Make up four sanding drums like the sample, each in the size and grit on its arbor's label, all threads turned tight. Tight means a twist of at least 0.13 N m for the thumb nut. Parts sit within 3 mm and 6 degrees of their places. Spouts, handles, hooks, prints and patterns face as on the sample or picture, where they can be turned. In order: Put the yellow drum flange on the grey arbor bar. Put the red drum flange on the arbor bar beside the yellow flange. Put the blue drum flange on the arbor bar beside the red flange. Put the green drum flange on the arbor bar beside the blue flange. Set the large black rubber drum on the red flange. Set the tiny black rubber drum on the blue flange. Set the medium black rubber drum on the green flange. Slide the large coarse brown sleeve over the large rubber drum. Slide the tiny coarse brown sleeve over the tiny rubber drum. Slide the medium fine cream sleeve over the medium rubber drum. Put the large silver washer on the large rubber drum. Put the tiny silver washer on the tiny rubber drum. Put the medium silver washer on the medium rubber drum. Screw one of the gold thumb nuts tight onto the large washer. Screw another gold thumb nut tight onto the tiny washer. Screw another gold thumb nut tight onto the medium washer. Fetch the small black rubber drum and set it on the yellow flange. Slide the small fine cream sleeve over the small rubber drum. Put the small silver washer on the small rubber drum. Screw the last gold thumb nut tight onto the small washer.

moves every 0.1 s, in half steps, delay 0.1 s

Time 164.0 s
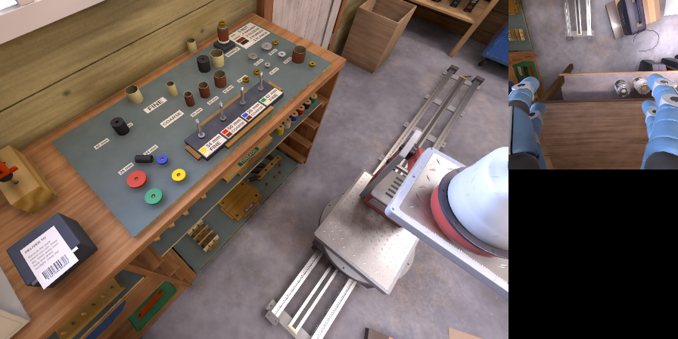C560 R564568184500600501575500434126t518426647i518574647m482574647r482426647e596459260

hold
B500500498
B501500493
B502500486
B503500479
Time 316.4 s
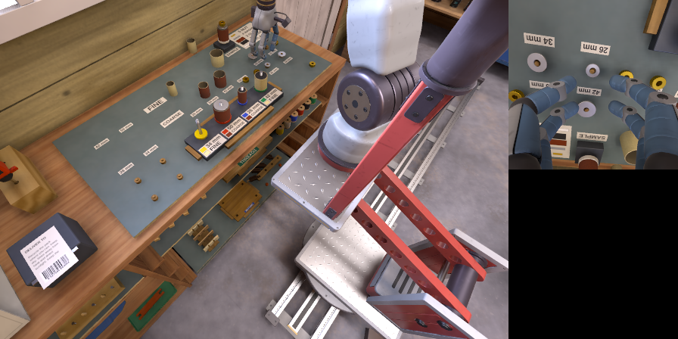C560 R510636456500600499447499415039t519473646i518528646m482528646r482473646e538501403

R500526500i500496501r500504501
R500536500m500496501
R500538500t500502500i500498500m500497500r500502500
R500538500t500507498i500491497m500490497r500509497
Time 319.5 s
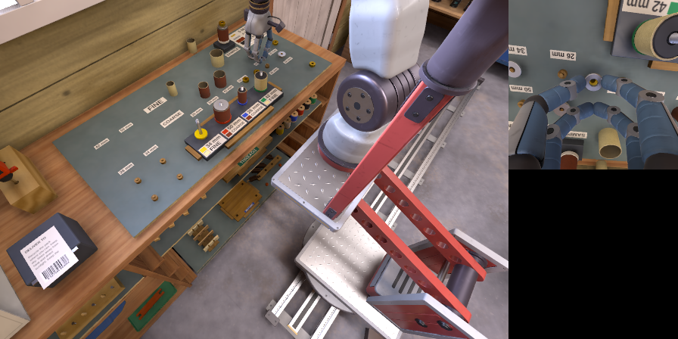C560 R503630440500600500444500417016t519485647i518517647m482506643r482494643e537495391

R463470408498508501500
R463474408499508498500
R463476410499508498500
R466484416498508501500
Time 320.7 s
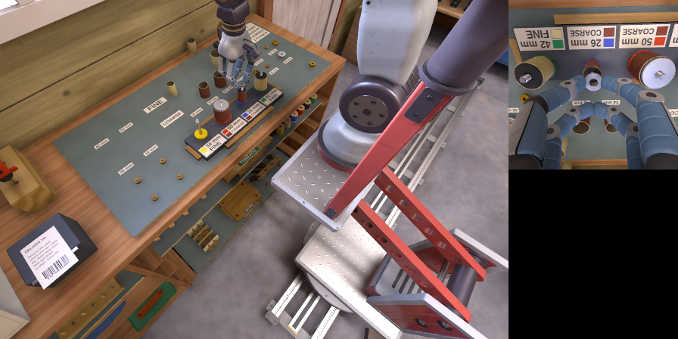C560 R488624402500600499434500425016t519485647i518517647m482506643r482494643e537488369

R501502502
R501506502
R501510502
R501510502
R501510502
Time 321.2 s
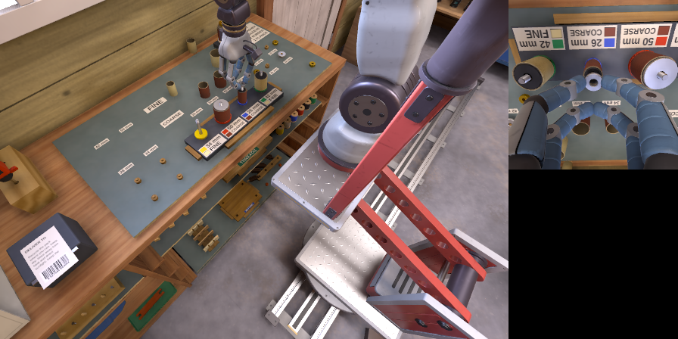C560 R488625403500600499434499425016t519485647i518517647m482506643r482494643e536488370

R502510499
R502512499
R500512500
R500510500
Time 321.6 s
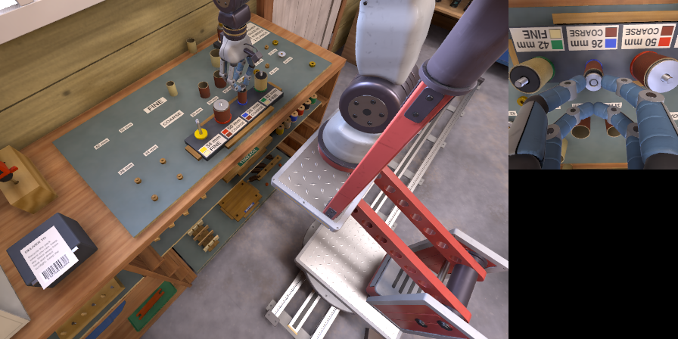C560 R489627403500600499434499425016t519485647i518517647m482506643r482494643e535489371

R500510500
R500508500
hold
R500500500
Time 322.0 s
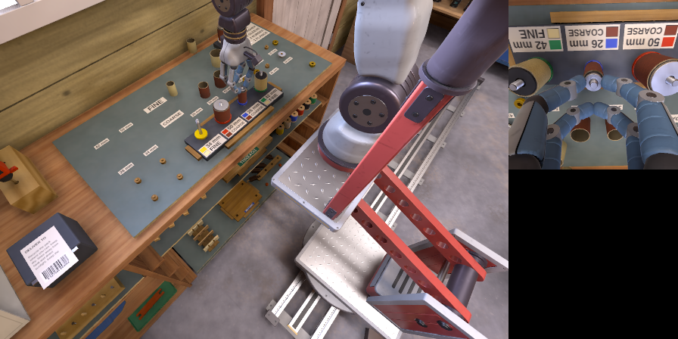C560 R489629403500600499434499425016t519485647i518517646m482506643r482494643e533490372

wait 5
Rt500509496i500487495m500494497r500506497
Rt500502500i500498500m500499500r500501500
Rt500499500i500501500m500501500r500499500
hold
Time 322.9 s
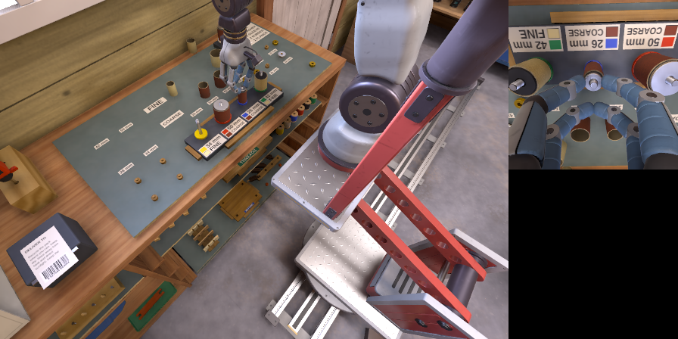C560 R489629403500600499434499425018t519484648i518517647m482506643r482493643e534490372

Rt500500499i500501500m500501500r500499500
Rt500499500r500499500
Rt500496500i500503500m500504500r500496500
Rt500492499i500508499m500511501r500489501
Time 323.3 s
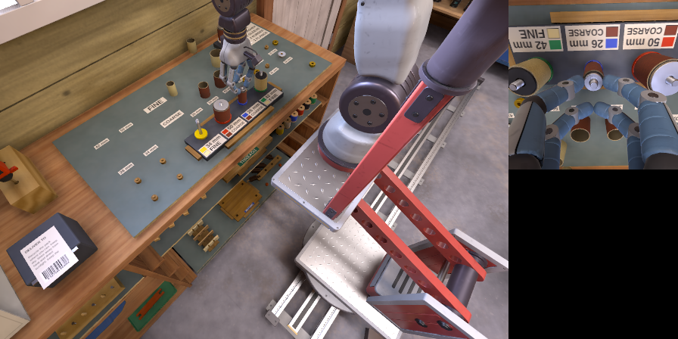C560 R489629403500600499434499425021t519482647i518519647m482508643r482492643e534490372

Rt500493499m500514502r500487502
Rt500496500i500504500m500512503r500488503
Ri500500501m500508502
Ri500498500r500496501
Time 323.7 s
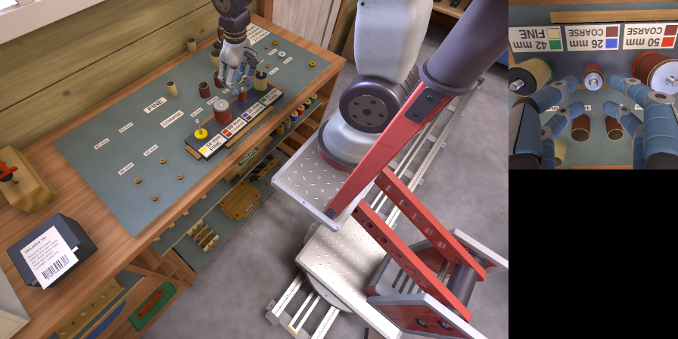C560 R489629403500600499434500425035t519475647i518526646m482521646r482479646e534490372

R500494500t500501500
R501478502
R502460509r500499500
R504444526
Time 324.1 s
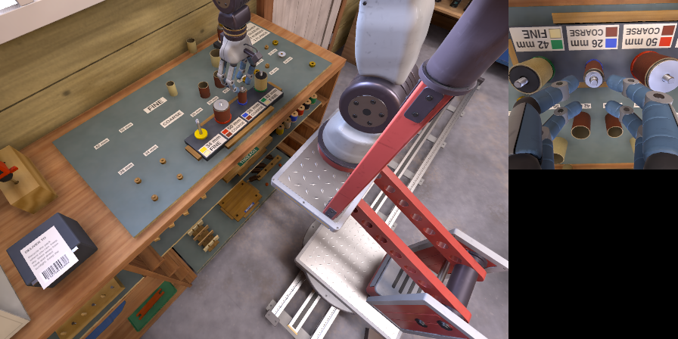C560 R489626403500600499434499425033t519476647i518524646m482524646r482477646e535489371

R507446552
R513466581
R516492602
R518514611
